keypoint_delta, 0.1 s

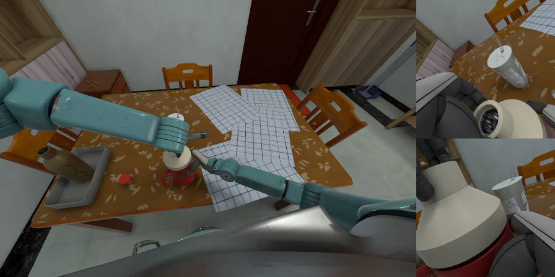R -123 556 285, -88 41 -23, -26 -1 97, 96, tips 15 -8 123, 21 110 120, 4 109 125. L -126 434 288, 0 100 0, 56 0 -83, 47, tips 16 -17 124, 21 -79 125, 4 -77 125. Base. Head -13 52. Camera 679, 0 79 61, 100 0 0

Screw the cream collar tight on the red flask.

R500500500498500507502501492t499537500i499466505m500468501 L500500500469500504531500496t502469492i499523495m501511498 B500500500
